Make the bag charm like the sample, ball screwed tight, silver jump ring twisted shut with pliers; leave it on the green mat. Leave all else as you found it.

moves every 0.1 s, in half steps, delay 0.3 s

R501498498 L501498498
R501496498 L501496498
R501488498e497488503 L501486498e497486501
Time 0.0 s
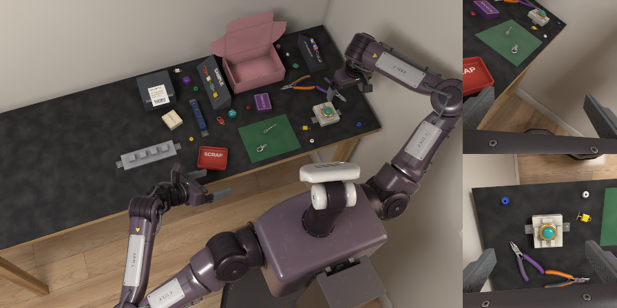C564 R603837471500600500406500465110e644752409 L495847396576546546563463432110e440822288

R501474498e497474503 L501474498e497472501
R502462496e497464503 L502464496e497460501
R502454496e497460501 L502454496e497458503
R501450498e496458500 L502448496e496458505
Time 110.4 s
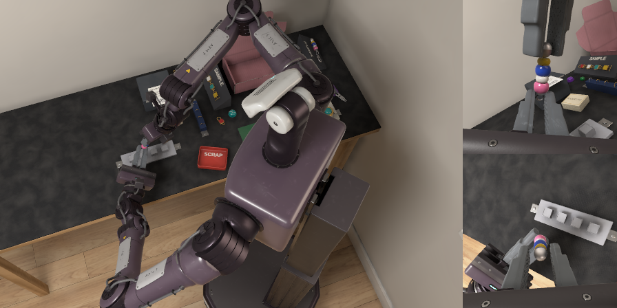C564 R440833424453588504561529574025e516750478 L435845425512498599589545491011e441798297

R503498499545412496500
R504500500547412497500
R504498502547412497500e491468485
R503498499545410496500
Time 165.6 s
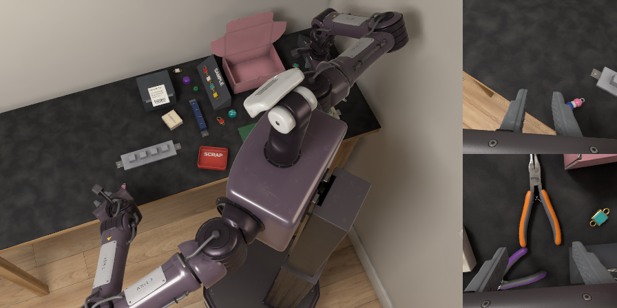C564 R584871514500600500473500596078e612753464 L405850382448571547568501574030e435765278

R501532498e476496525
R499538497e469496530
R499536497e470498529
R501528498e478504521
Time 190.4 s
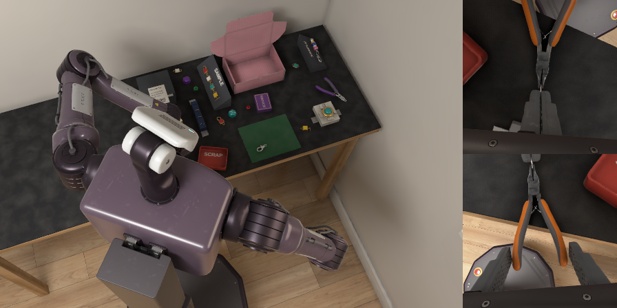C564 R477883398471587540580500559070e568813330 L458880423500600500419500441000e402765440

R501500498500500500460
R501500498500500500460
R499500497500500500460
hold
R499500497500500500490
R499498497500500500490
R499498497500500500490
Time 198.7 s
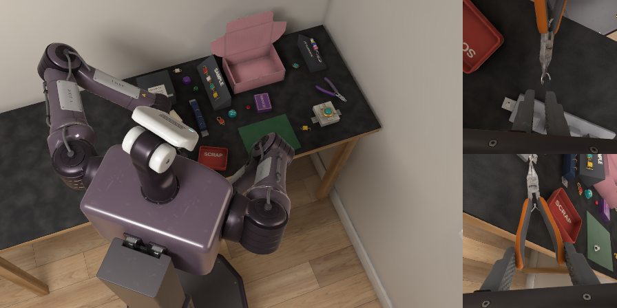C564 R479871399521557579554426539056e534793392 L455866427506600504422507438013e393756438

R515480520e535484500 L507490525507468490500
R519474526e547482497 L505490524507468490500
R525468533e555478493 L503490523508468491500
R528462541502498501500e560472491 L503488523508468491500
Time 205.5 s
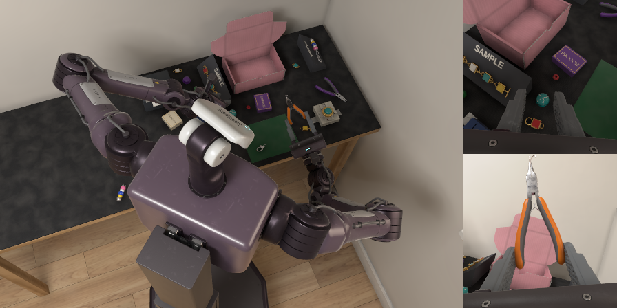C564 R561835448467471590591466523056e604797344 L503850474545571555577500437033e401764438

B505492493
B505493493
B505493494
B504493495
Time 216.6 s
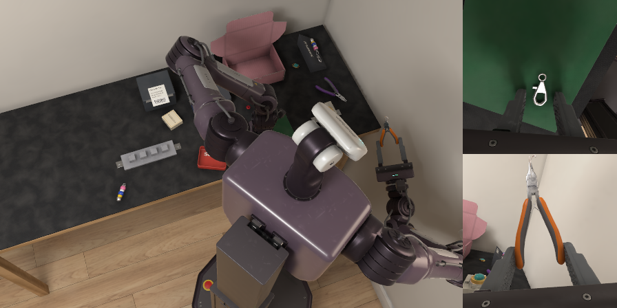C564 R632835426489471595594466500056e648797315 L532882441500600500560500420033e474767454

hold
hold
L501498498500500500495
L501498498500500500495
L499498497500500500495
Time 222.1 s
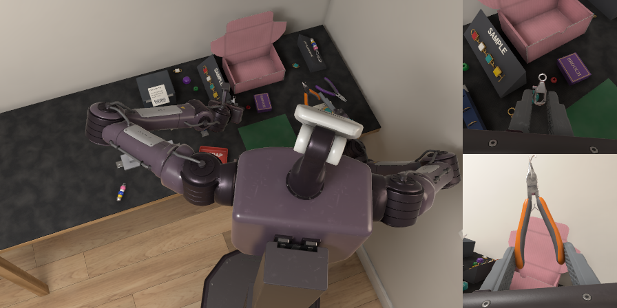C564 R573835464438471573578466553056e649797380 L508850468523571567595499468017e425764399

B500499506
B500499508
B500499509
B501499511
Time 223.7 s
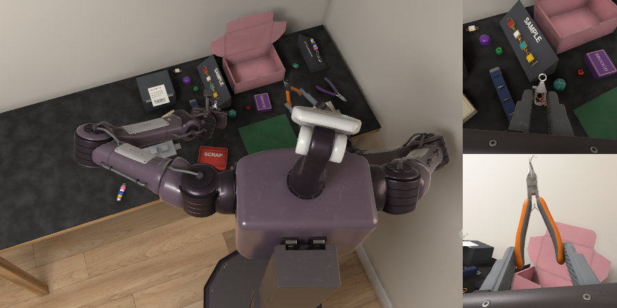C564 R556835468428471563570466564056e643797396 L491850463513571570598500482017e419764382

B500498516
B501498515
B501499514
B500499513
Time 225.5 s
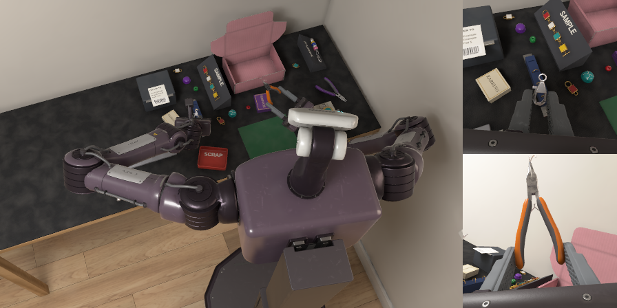C564 R541835468421471554561466572056e636797408 L477850455504571571600500494017e416764366

B500500504
B500499504
B500499504
B501500505
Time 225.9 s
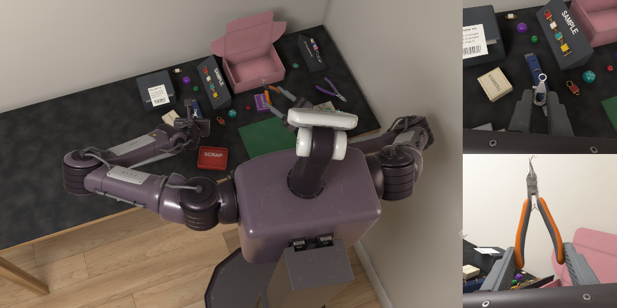C564 R540835468420471553560466572056e635797409 L476850455504571571600500495017e416764365

B501500506
B500499506
B500499506
L502498496 B500499506
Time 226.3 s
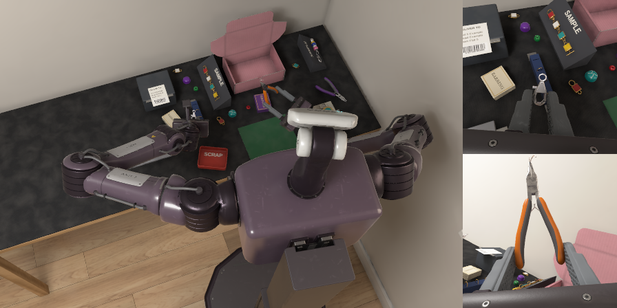C564 R538835468420471552559466573056e635797410 L475850454503571571600500496017e416764363

B500499507
B500499508
B500499508
B500499508
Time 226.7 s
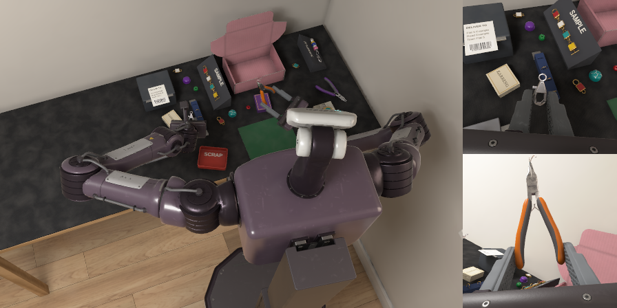C564 R536835468419471550558466574056e633797413 L472850452501571571600500498017e415764360

B500500508
B500500508
B500499508
B500499509
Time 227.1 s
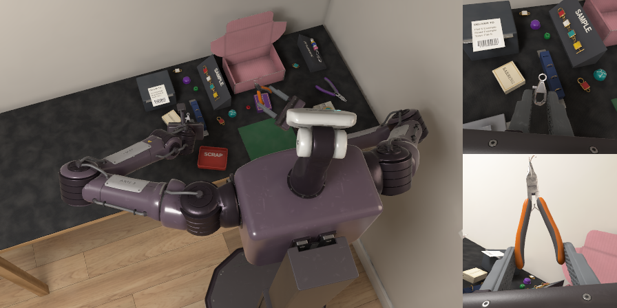C564 R533835468417471548556466576056e631797415 L469850451500571571600500501017e415764357

B500499509
B500499509
B501499509
B501499508
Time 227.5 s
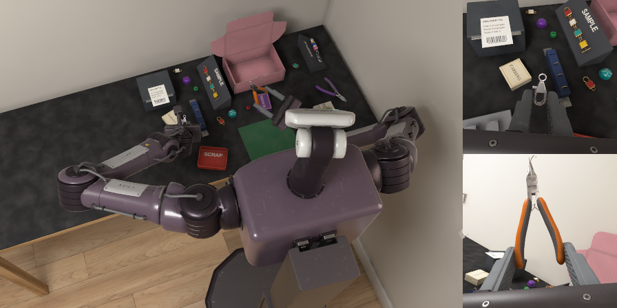C564 R529835468416471546554466577056e629797417 L467850449498571571600500504017e415764354

B500499508
B500499508
B500499509
B500499508
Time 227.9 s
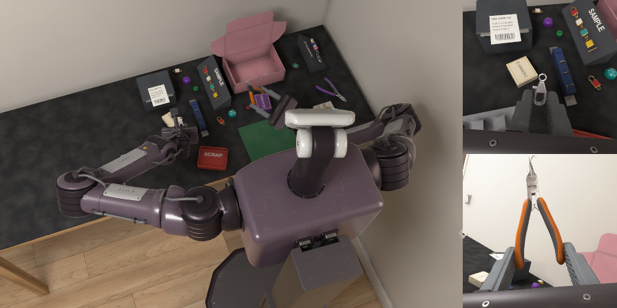C564 R526835468415471544552466578056e628797419 L464850447496571571600500506017e415764351

B500499508
B500499507
B500499507
B500500507
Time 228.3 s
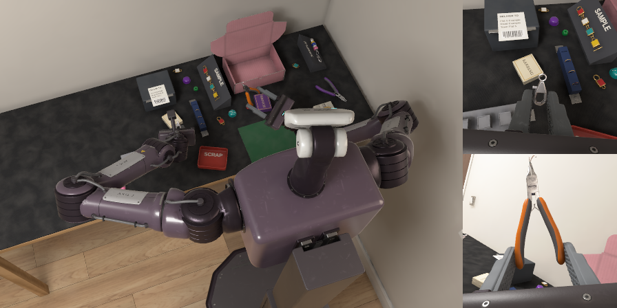C564 R523835467414471542550466580056e626797422 L462850445494571571600500509017e415764347

B500500507
B500499506
B500499505
B500499505
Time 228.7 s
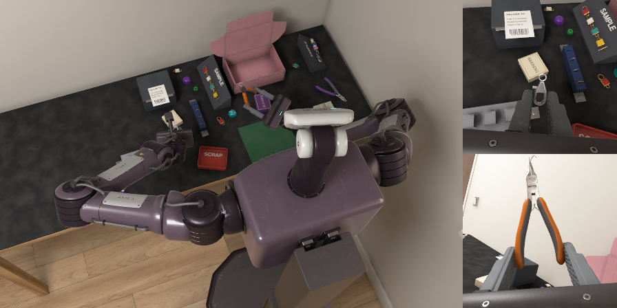C564 R520835467413471540548466581056e624797424 L459850443492571570599500511017e415764344

B500500505
B500500504
B500500503
B500499503
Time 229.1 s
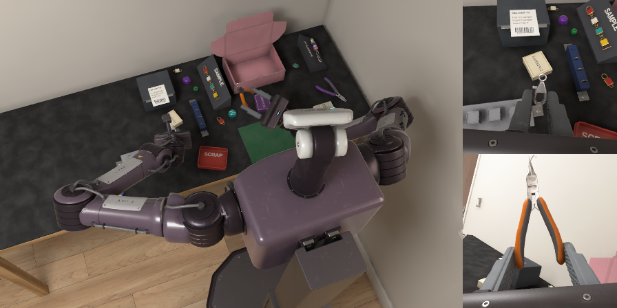C564 R518835466412471538547466582056e623797425 L458850441491571570599500513017e415764342

hold
B500500502
hold
hold
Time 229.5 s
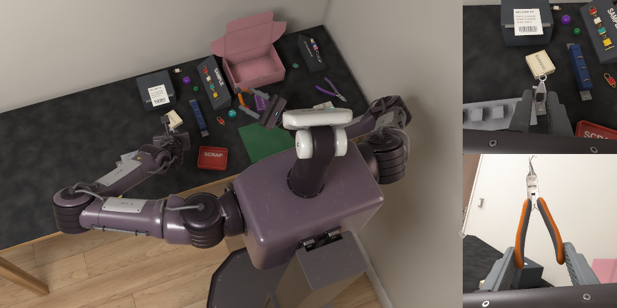C564 R517835466412471537546466582056e622797426 L457850441491571570599499514017e415764341

B501499503
B501498513
B500497527
B500496541
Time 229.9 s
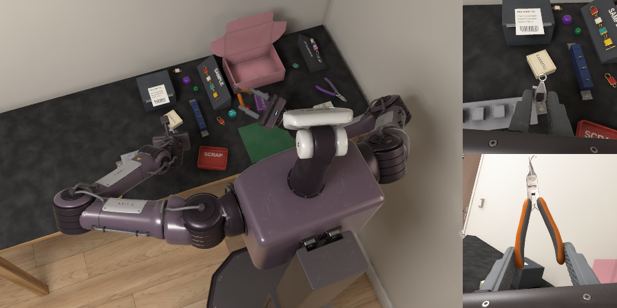C564 R517835466412471537545466582056e622797426 L456850440490571570599500514017e415764341

B501495552
B502493561
B502493568
B502492571
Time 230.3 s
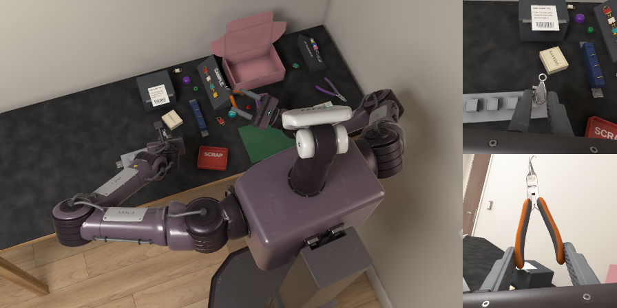C564 R506835463409471528537466587056e612797435 L448850432483571569597500524017e417764326

B502492570
B501493568
B501494562
B501494554
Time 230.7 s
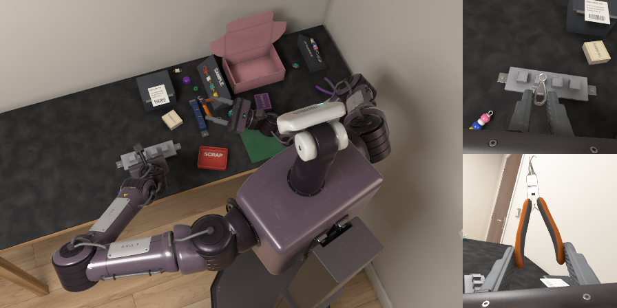C564 R482835454405471508518466592056e592797449 L432850411469571564590499544017e424764300

B501495543
B501497531
B500499517
hold
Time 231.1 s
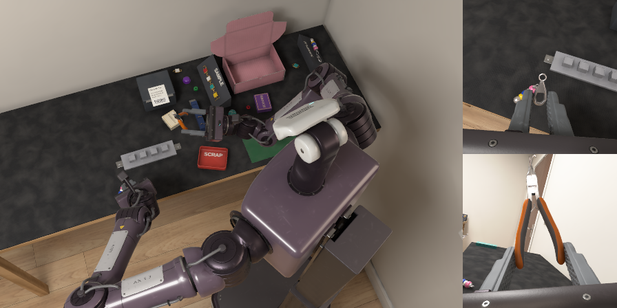C564 R463835441405471491501466594056e574797456 L423850389458570557580499559017e434764281

hold
hold
hold
hold
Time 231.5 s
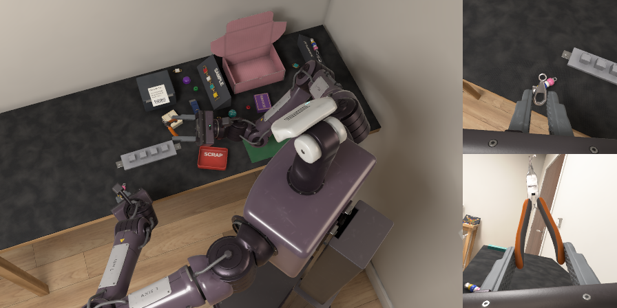C564 R459835437405471486497466594056e570797457 L421850384456571555578499563017e436764277

hold
L517478512497508497500
L535456526494518493500
L549440539491524490500
L556432546490530489500
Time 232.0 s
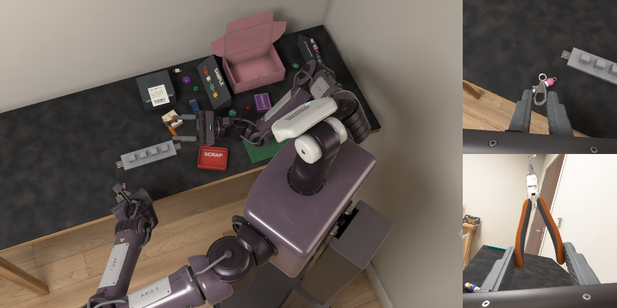C564 R459835437405471486497466594056e570797457 L421850384456571555578500562017e436763278

L557426549488532488500
L560424548490532487500
L560424548492532488500e486460553
L560422548492534488500e488456558
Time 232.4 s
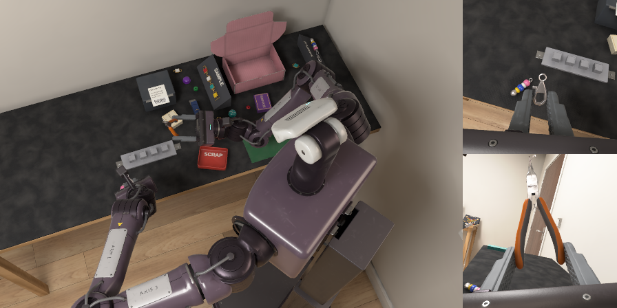C564 R459835437405471486497466594056e570797457 L430838392471576558588497548017e434759281

L560422548493534486500
L561424546495534487500
L553430543497530488500
L549438539498528490500
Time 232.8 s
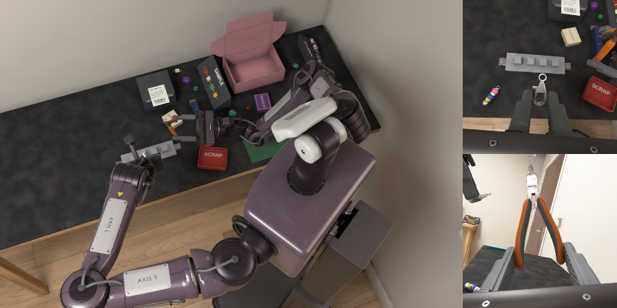C564 R459835437405471486497466594056e570797457 L445819405496582556597490522017e431749295

L538466532499520493500
L528494525500512496500
L516516518
L508524512
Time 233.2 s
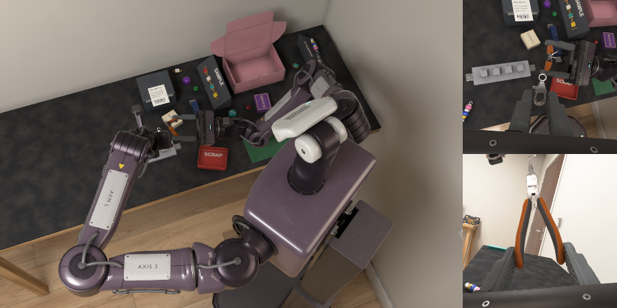C564 R459835437405471487497466594056e570797457 L455806413514584553598483502017e430744303

L504516506
L503506499
L502500496
hold
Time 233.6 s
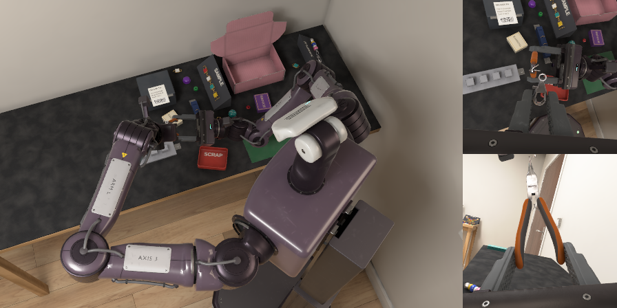C564 R459835437405471486497467594056e570797457 L459808419518583552598480497017e430745310

hold
hold
hold
L500498496
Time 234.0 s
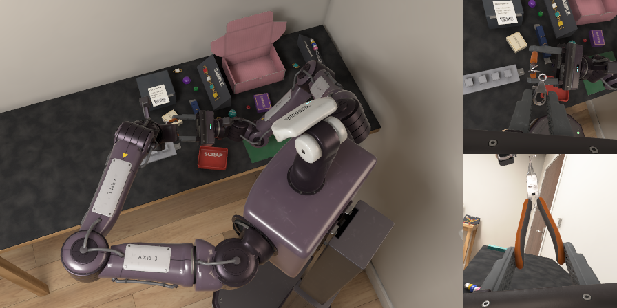C564 R460835437405471486497466594056e571797457 L459809419518583552598481497017e430745310

hold
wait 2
L502500501499502497500
L499502506495502496500
L501506507494502498500
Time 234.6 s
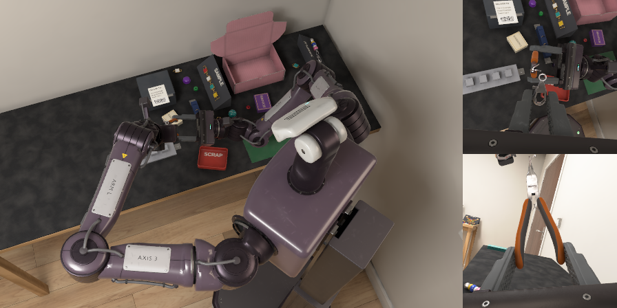C564 R460835437405471486497466594056e571797457 L459808418518583552598481497017e430745309

L502506505496502498500
L502502501
hold
hold
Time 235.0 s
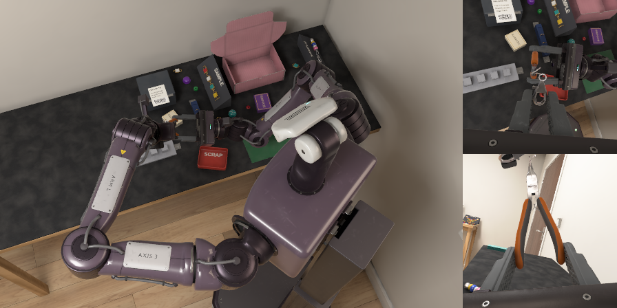C564 R459835437405471487497467594056e570797457 L459810420521585549598478496017e430745312

hold
hold
L502502501
L503504503
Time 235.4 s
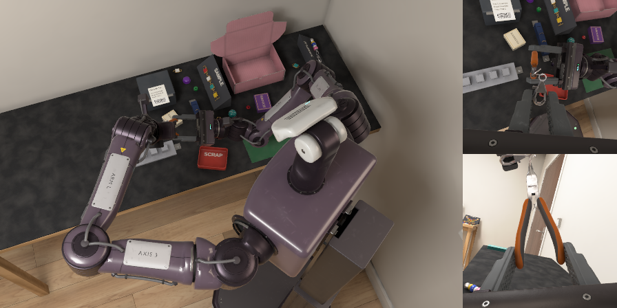C564 R460835437405471486497466594056e571797457 L459810420521585549597478496017e430745313

hold
L503502499
L503502499
L503502499499500502500
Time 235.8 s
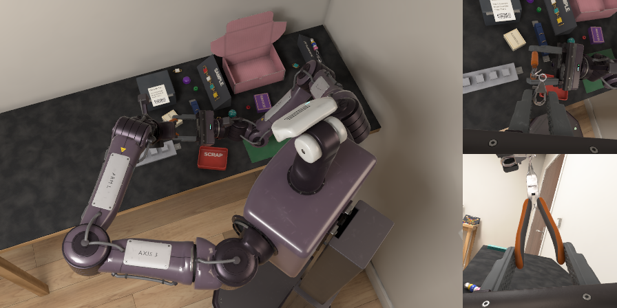C564 R460835437405471486497466594056e571797457 L459810421521585549597478496017e430745313

L503502499499496508500
L501500498499490517500
L501500498498490521500e506480522
L500500500498490521500
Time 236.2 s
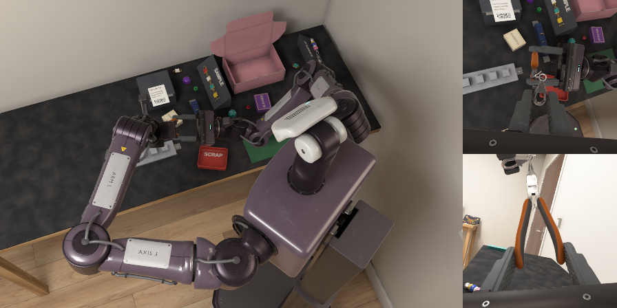C564 R459835437405471486497466594056e571797457 L459811421520585549598479497017e430745314

L500502500498488519500
L500502500500488520500
L499502497499490522500
L499500497498490519500
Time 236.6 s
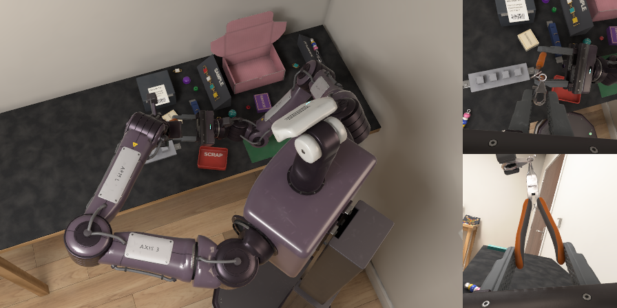C564 R460835437405471486497466594056e571797457 L459812421503587548600494505017e432741319

L501500498500494511500
hold
hold
L500498496500500500500
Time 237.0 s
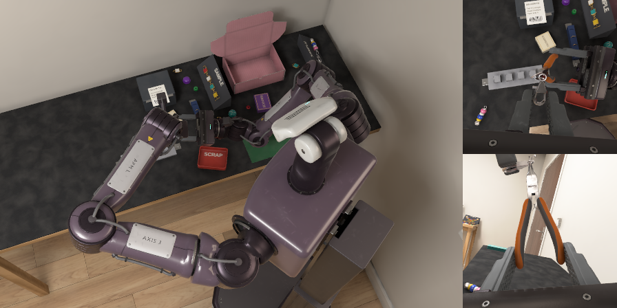C564 R460835437405471486497466594056e571797457 L458812421488587547599507512017e433739324

L502498496500500500519
hold
hold
hold
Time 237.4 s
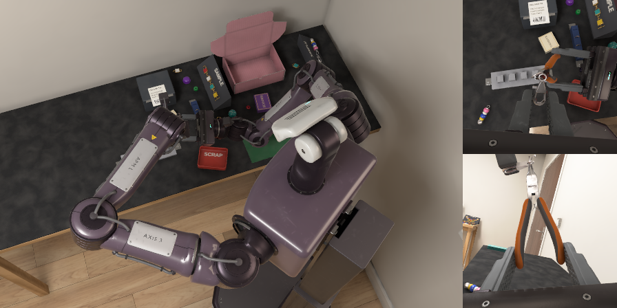C564 R460835437405471486497467594056e571797457 L458812421486587547599509513017e433739325

hold
hold
hold
hold
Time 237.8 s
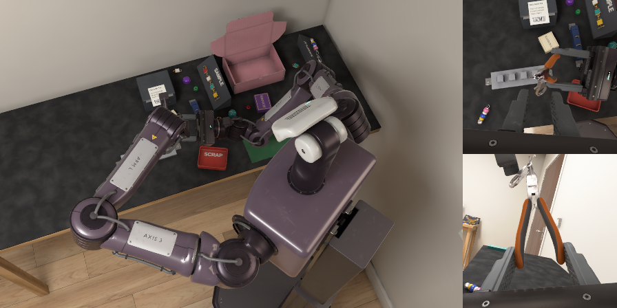C564 R460835437405471486497467594056e571797457 L458812422486587547599509513034e433739325

L502480486
L499470473498500499500
L481502468491504500497
L460546472485510500500
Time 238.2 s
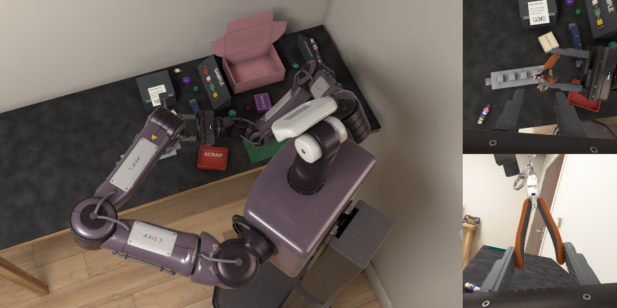C564 R460835437405471486497466594056e571797457 L458812421486587547599509513036e433739325

L448574475482512501500
L443582475482512501500e496522500
L441584475480514500500
L443582475481514498500
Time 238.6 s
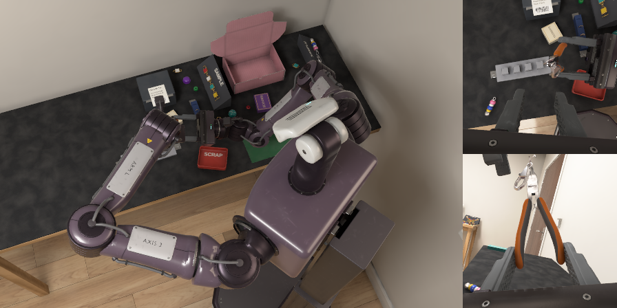C564 R460835437405471486497466594056e571797457 L452816415489591541599509507035e432741320

L445584472481514498500
L444582474483514499500
L443582475483512499500
L443582475483512499500
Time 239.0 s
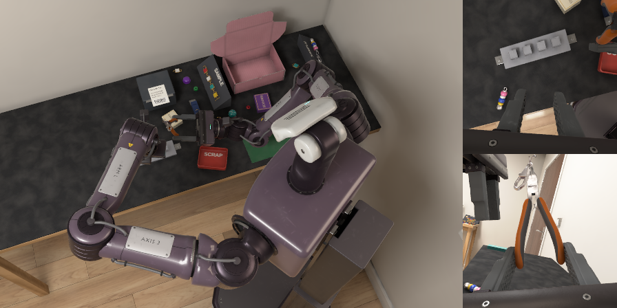C564 R459835437405471486497466594056e571797457 L441833411492595529600509497033e432745321

L445580476483514499500
L448574475484514497500
L453566477486512498500
L460558481487510499500
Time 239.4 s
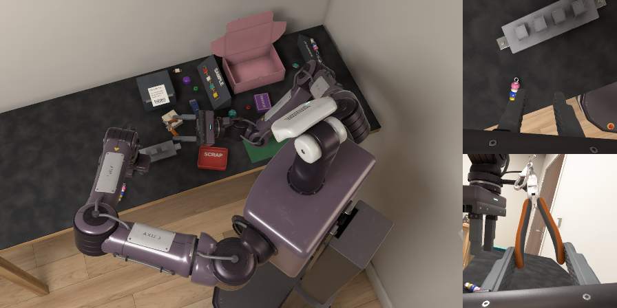C564 R459835437405471487497466594056e571797457 L426854405496599514598506484033e433754329

L468548484490508498500
L475536487492506499500
L486518492
L497504497
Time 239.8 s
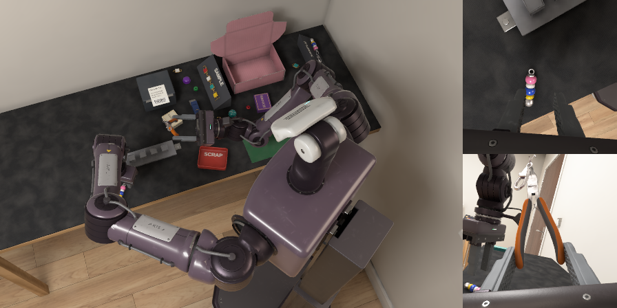C564 R459835437405471486497466594056e571797457 L416869401500600503597501474033e436761338

hold
hold
hold
L503518499500496500500
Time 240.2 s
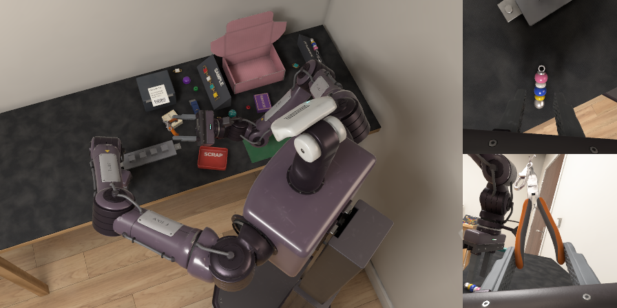C564 R460835437405471486497466594056e571797457 L413873400500600500596500472033e437763340

L504538502500494500500
L504540500
L501528498
L502514496
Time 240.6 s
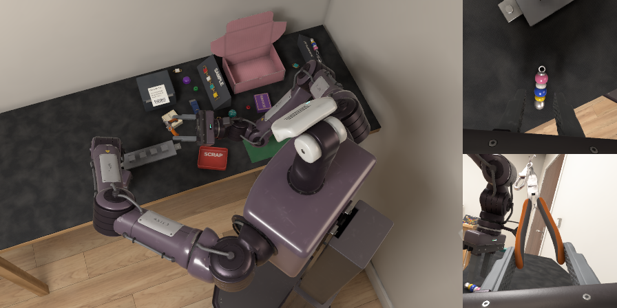C564 R460835437405471486497466594056e571797457 L413875400500600500596500474033e438764341

hold
hold
hold
hold
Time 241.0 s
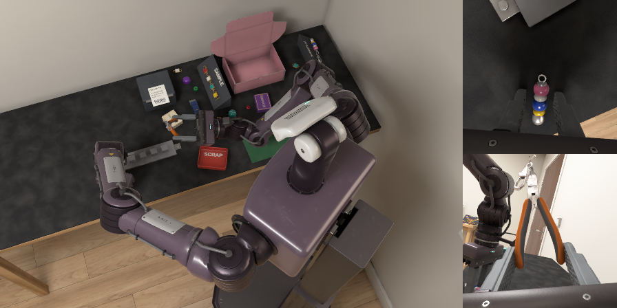C564 R460835437405471486497467594056e571797457 L413881400500600500597500475033e440769343

hold
L501498498500500500494
hold
hold
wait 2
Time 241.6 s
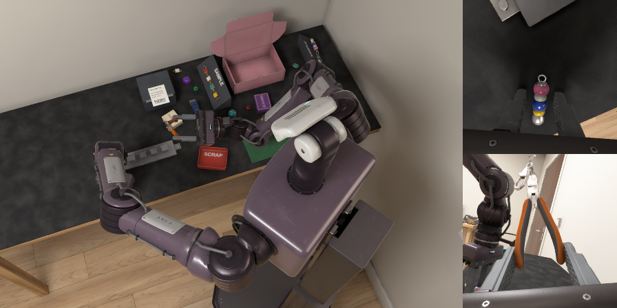C564 R460835437405471486497466594056e571797457 L413881400500600500597500475033e440769343

hold
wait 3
L502498496500500500494
hold
L503498497500500500494
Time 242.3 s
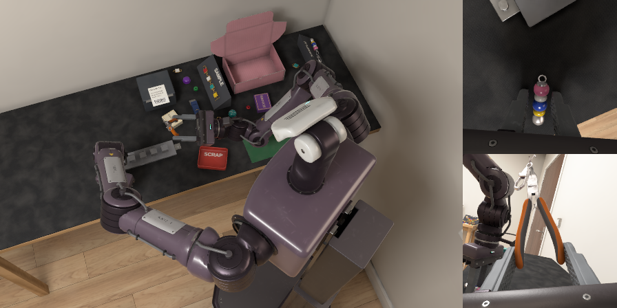C564 R460835437405471486497466594056e571797457 L413881400500600500597500475027e440769343

hold
L502498496500500500494
L502498496
L502498496500500500494
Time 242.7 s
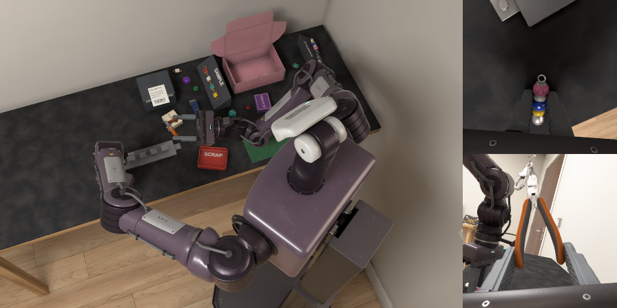C564 R460835437405471486497466594056e571797457 L413881400500600500597500475017e440769343

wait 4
L503498497
hold
hold
hold
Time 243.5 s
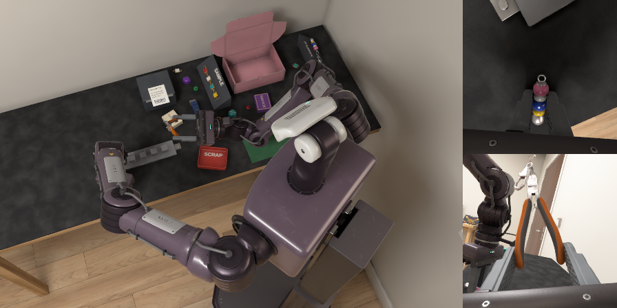C564 R460835437405471486497466594056e571797457 L413881400500600500597500475016e440769343

L504470495
L510440498502500501500
L524420506508494501500
L543414512513490499500
L553410514516490498500
